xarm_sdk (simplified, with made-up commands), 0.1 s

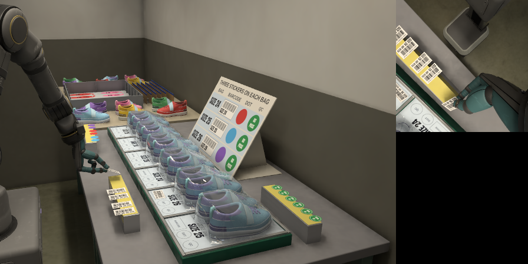R 352 273 55, 87 -2 -50, -50 0 -87, 0, tips 13 33 104, 14 42 105, 5 38 55. Base. Camera 217 -812 505, 35 89 -30, 93 -36 1
arm.set_servo_cartesian([351.8, 273.0, 55.5, -119.9, -0.4, -90.8])
arm.set_gripper_position(0)
arm.move_thumb(12.7, 33.3, 104.3)
arm.move_index(14.1, 42.1, 105.1)
arm.move_middle(5.4, 37.7, 54.6)
base.move(0.0, 0.0, 0.0)

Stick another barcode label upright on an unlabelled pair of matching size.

arm.set_servo_cartesian([352.6, 273.3, 60.0, -120.3, -0.2, -95.3])
arm.move_thumb(13.7, 38.3, 102.3)
arm.move_index(15.1, 37.1, 103.1)
arm.move_middle(5.4, 37.9, 54.2)
base.move(0.0, -0.1, 0.0)
